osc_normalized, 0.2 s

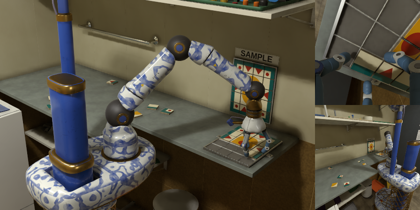R 443 -360 36, 5 -4 -100, 100 7 5, 68, tips 0 -42 146, 36 21 147, -36 21 147. Base. Camera -816 -1154 838, 63 67 -39, 73 -68 1

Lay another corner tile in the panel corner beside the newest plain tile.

[0.019, 0.151, 0.114, -0.004, -0.006, -0.098, 0.04, 0.000, 0.000, 0.000, 0.000, 0.000, 0.000, 0.000, 0.000, 0.000, 0.000, 0.000, 0.000]
